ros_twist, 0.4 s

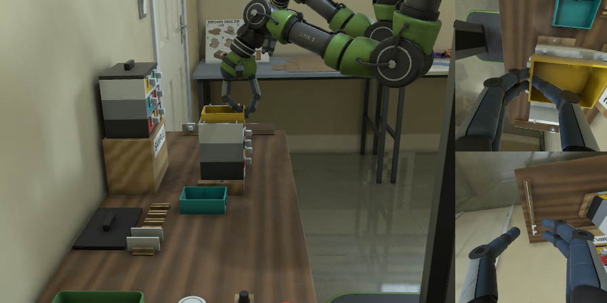R 406 -426 296, 24 0 -97, 3 100 1, 35, tips 0 -27 146, 12 25 147, -12 25 147. L 475 -9 204, -9 2 -100, 100 -2 -9, 0, tips 0 7 144, 12 -7 146, -12 -7 146. Base. Camera 440 1188 542, 6 -94 -35, -100 -6 -3

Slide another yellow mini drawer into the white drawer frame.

right_twist: {linear: {x: 0.000, y: 0.000, z: 0.000}, angular: {x: 0.00, y: 0.00, z: 0.00}}
right_gripper: {position: 0.036}
right_thumb: {thumb_x: 0.000, thumb_y: 0.000, thumb_z: 0.000}
right_index: {index_x: 0.000, index_y: 0.000, index_z: 0.000}
right_middle: {middle_x: 0.000, middle_y: 0.000, middle_z: 0.000}
left_twist: {linear: {x: 0.004, y: 0.002, z: -0.052}, angular: {x: 0.00, y: 0.00, z: 0.00}}
left_gripper: {position: 0.000}
left_thumb: {thumb_x: 0.000, thumb_y: 0.000, thumb_z: 0.000}
left_index: {index_x: 0.000, index_y: 0.000, index_z: 0.000}
left_middle: {middle_x: 0.000, middle_y: 0.000, middle_z: 0.000}
cmd_vel: {linear: {x: 0.000, y: 0.000}, angular: {z: 0.000}}
